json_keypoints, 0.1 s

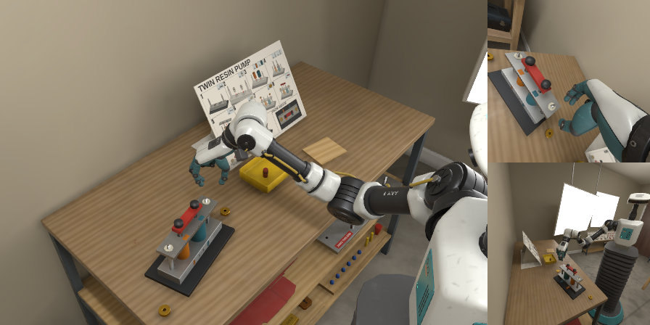R 555 -385 188, 0 -1 -100, 98 19 0, 38, tips 15 20 124, 24 73 126, 7 73 125, -10 40 66, -22 39 59. Base. Camera 255 481 1061, 18 -73 -66, -97 -24 0
{"arm": {"points": [554.3, -383.7, 307.9, 526.3, -390.2, 187.9, 583.2, -379.3, 188.0], "thumb": [14.7, 20.3, 124.4], "index": [23.9, 73.3, 125.6], "middle": [6.6, 73.3, 125.2], "ring": [-9.8, 40.0, 66.1], "little": [-21.6, 38.9, 59.4]}, "base": [0.0, 0.0, 0.000]}

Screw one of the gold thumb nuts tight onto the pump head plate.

{"arm": {"points": [540.3, -427.3, 276.7, 513.4, -438.1, 156.7, 567.7, -416.8, 156.7], "thumb": [14.6, 20.4, 124.4], "index": [24.0, 74.1, 125.6], "middle": [6.6, 73.7, 125.3], "ring": [-9.8, 40.1, 65.9], "little": [-21.4, 38.9, 59.5]}, "base": [0.1, 0.1, 0.000]}
